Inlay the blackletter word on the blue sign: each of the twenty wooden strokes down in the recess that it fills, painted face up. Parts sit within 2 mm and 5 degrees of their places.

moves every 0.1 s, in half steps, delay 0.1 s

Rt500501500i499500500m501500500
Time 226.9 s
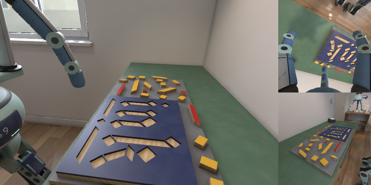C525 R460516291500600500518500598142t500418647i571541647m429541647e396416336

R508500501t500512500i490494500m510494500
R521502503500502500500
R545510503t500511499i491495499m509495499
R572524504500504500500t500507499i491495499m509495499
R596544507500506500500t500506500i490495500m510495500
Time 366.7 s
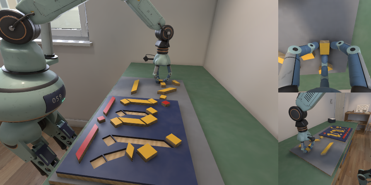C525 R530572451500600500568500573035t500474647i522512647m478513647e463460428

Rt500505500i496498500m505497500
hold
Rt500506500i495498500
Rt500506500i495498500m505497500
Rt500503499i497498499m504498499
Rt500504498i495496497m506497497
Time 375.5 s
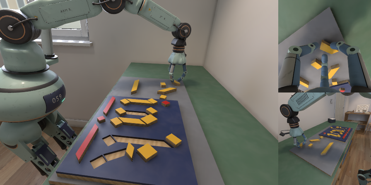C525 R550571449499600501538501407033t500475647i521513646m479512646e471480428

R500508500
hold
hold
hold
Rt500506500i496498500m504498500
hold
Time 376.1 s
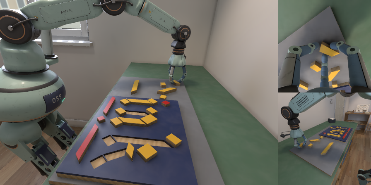C525 R550572449500600501538501408033t500475647i521513646m479512646e471480428

Rt500506500i496497500m504497500
Rt500506500i496497500m504497500
Rt500501500i500499500m501500500
Rt500503498i496498498m505498498
R500494500t500503498i495498497m505498497
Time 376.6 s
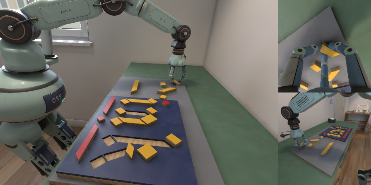C525 R550572449500600501538501408024t500482647i518510647m482510647e471480428

R499482498t500505498i493497497m506497497
R495468491500496500500m506497498
R489456475500492500500
R477460451498484501500t500502499i494498498
R463478429498476501500m506499498
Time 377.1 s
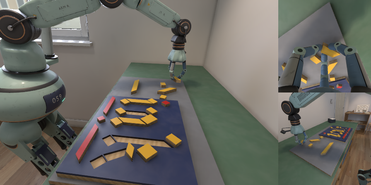C525 R548564443500600500544500410020t500485646i517509646m483509647e469470424

R454492410498468501500
R448498400498464501500i494499498m507499498
R444498392497462503500t500501500
R446500394497464503500
R447500392497464503500
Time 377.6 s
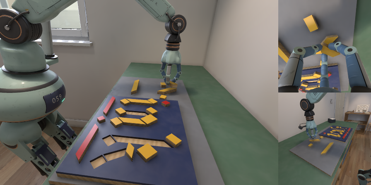C525 R535563418500600499569500427020t500485646i517509646m483509647e463456414

R446500394497464503500
R444500392497462503500i493499498m507499497
R444500392497462503500
R447500392497462503500
R447500392497462503500
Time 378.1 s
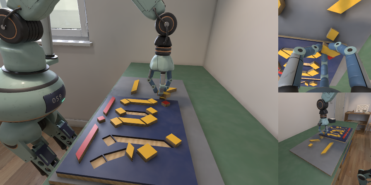C525 R520563389499600497590499456020t500485646i517510647m483509646e455445400

R446500394497464503500
R446500394497464503500
R446500394497462503500
R446500394497462503500
R446500394497462503500
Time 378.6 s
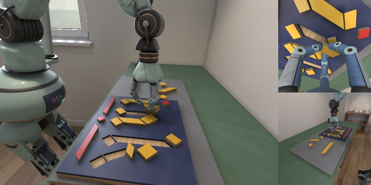C525 R504563356499600495600500494020t500485646i517510647m483509646e447440384

R447500395497464503500
R449500394497464503500t501500500
R446500394495462504500
R449500401495466504500
R456502412498470504500
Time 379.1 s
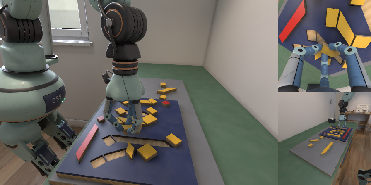C525 R489563327500600493596502528020t500484646i517510647m483509646e440440371

R465506432498476504500
R477506454498484501500
R488504476498490501500
R495502491
hold
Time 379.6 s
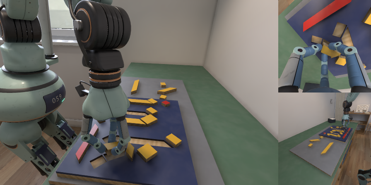C525 R483564316499600492591504541020t500484646i517510647m483509646e439442366

hold
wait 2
R499502498505498496500
R497506497509498495500
R497510497507498496500
R499512498
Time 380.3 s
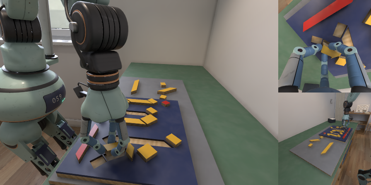C525 R483565316501600496591501542020t500484646i517510647m483509646e438443364

R500510500
R500506500
R500506500
R500506500
R501504504503500500500
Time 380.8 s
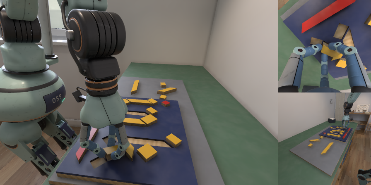C525 R483567316502600497591500543020t500484646i517510647m483509646e439444363

R505502506
R504502502504500499500
R500504497510500499500
R499506496510500499500
R499508496510500499500
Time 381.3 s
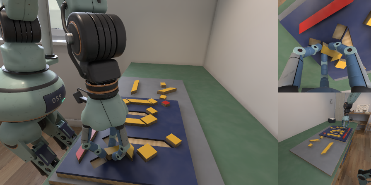C525 R483569316502600502591497542020t500484646i517509646m483509646e439446361

hold
Ri494500498m506500498
hold
hold
R499500498i497500499m503500499
Ri500499500m500499500
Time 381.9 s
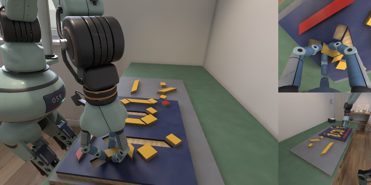C525 R483569316502600505590496542020t500484646i517509647m483509646e439447360

Rt500497500i502501500m498501500
Rt500495500i503502500m496502500
Rt500491500i505504500m494504500
hold
Ri502502500m498502500
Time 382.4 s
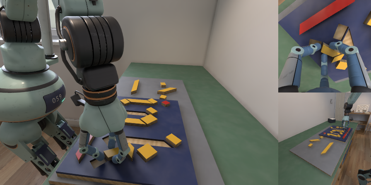C525 R483569316502600505590496542029t500479646i521511647m480510646e439447360

hold
Ri499500500
hold
R500494500
R500486500
R503480510
R509478526
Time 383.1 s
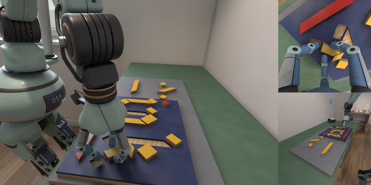C525 R483568316502600505590496542035t500475646i522513647m477512646e439447360

R520484548500498500500
R530494572
R537500592498496501500
R542500604
R544498607500496500500
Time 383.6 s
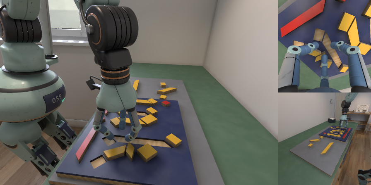C525 R489565331502600504590496544035t500475646i522513647m477512646e441442369

R544500607
R544500610500498500500
R544500610500496500500
R545500611500496500500
R543500608500496500500
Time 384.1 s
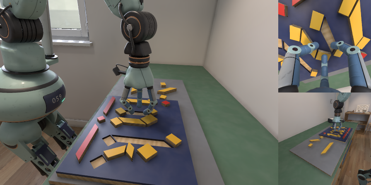C525 R502565361501600503588497547035t500475646i522513647m477512646e446439384

R544500607500496500500
R546498608
R544500610500498500500
R544500610500496500500
R544500610500496500500
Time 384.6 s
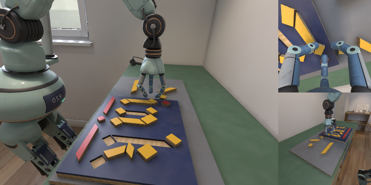C525 R514564391500600502587499549035t500475646i522513647m477512646e451441398

R544500607500496500500
R544502610500496500500
R544500610
R542504604500498500500
R537510592500496500500
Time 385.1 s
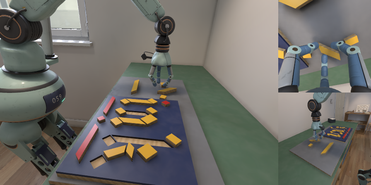C525 R527564424500600501585500552035t500475646i522513647m477512646e459451416

R529516570
R518516545
R510510523
R505504509
hold
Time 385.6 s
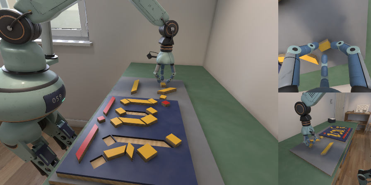C525 R533568438499600500584500554035t500475646i522513647m477512646e462457422

hold
hold
R499506498499498498500
R499514498
R499518498
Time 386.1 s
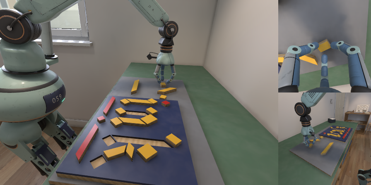C525 R533569438500600500584500554035t500475646i522513647m477512646e463457422

R499516498
R500512500
R500508500
hold
hold
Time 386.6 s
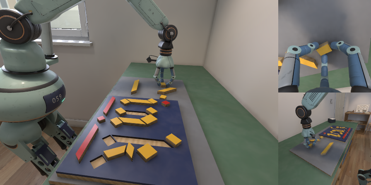C525 R533572438500600500584500554035t500475646i522513647m477512646e464459422

hold
Rt500504500i495497500m504498500
hold
Rt500504500i495497500m504498500
Rt500504500i495497499m504498500
Rt500501500i497498499m503499499
Rt500503499i496497498m504497498
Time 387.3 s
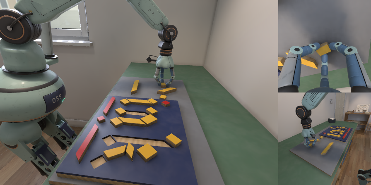C525 R533572438500600500584500554026t500479647i517510647m481511647e464459422

R500494500
R500482500t500505498i496498498m504496498
R495468491500498500500
R488456476500496500500i498499500
R477462454502494499500
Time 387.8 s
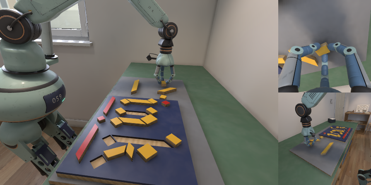C525 R532568438500600500584500555024t500479646i515509646m482511646e462456421

R466478429503490500500
R456492412501486502500
R454498403503484500500m503495498
R451500397502482499500
R448500397502482499500
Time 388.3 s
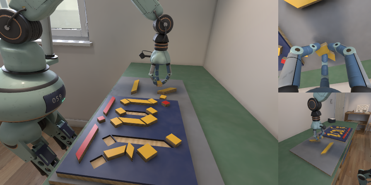C525 R523563418501600503577498563024t500479646i515509647m482511646e455445411

R448500397503484500500
R450500395501484502500m504495498
R449500394500482500500i499500499
R448500397502482499500i498500499
R448500397502484499500
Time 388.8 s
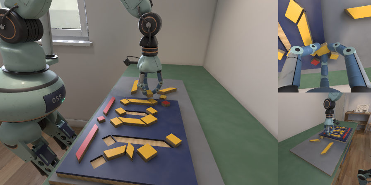C525 R509563389502600505566495575024t500479646i515509646m482510646e448438397

R450500395502484499500
R450500395500482500500
R450500398500482500500
R450500398502484499500
R448500397502484499500i499499500
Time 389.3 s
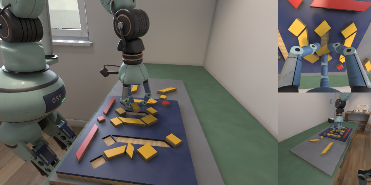C525 R493563358503600508551492586024t500479646i515509646m481510646e440436380

R450500398502484499500
R453500406500484500500
R462504422500486500500
R472512443500490500500
R483516465
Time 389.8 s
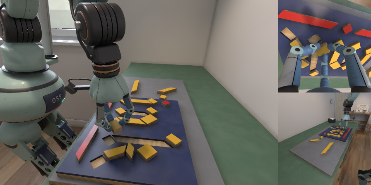C525 R482563335503599510539489591024t500479646i515509647m481510646e436438370

R493514485499498498500
R497510497
R500504500
hold
hold
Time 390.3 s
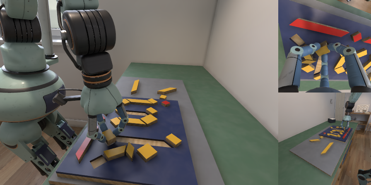C525 R479566330503599510537489592024t500479646i515509647m481510646e437440366

hold
R498502501499498498500
R497504503497496497500
R498504504
R500504503499498498500
R498506501
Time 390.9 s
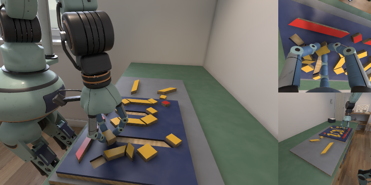C525 R479567331505599509535490593024t500479646i515509647m481510646e436440367

R500506500
R500504497
R499502496
R499504498494500502500
R501504502489500502500
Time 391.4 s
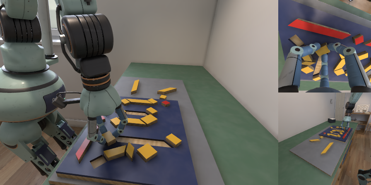C525 R479568330504600507535492593024t500479646i515509647m482511646e437440367

R502504506487500503500
R502506506487500503500
hold
hold
R500500500
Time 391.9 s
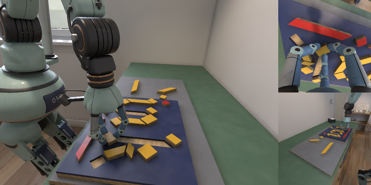C525 R479569331502600499535500594024t500479646i515509646m482510646e438439369

hold
Rt500503499i500499500m503497499
Rt500501500m501499500
Rt500499500i501501500m499500500
Rt500497500i503502500m497501500
Rt500495500i505503500m495502500
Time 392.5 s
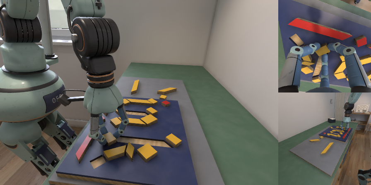C525 R479569331502600499535500594025t500478647i515509647m481511647e438439370

Rt500491500i510506500m492505500
Rt500494500m495503500
Ri507504500
Ri505503500
Ri504502500
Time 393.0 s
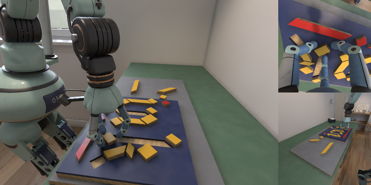C525 R479569331502600499535500594042t500470647i524514646m474515647e438439369

hold
hold
R500498500i501500501
R500490500
R501482504500502500500i499499500
R503478519500508500500i498499500
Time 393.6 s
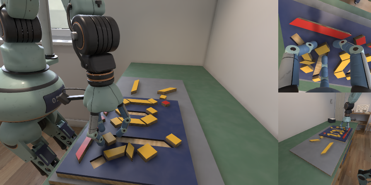C525 R479568331502600499535500594045t500470647i528516647m474515647e437439370

R506478537500514500500
R511488565501522502500
R517496588501530502500
R520500604502538499500
R520500609502540499500
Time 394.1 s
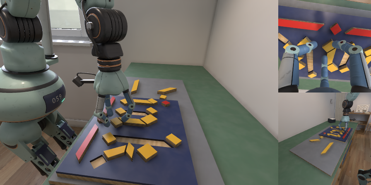C525 R483564350502600499557500582044t500470647i526515647m474515647e437433381

R518500613503542500500
R520500612503542500500
R520500612503540500500
R521500614503542500500
R521500611503542500500
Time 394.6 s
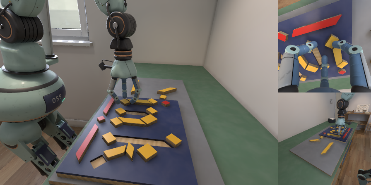C525 R487564378501600498581500558044t500470647i526515647m474515647e438431393

R521500616503542500500
R520500612503540500500
R520502612503540500500
R520502612503542500500
R521502611503542500500
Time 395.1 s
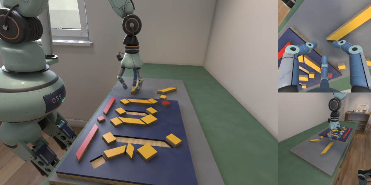C525 R493564413500600499598500518044t500470647i526515647m474515647e442432409

R519508599503536500500
R516514586503532500500
R512514561503524500500
R507514536503514500500
R503508516
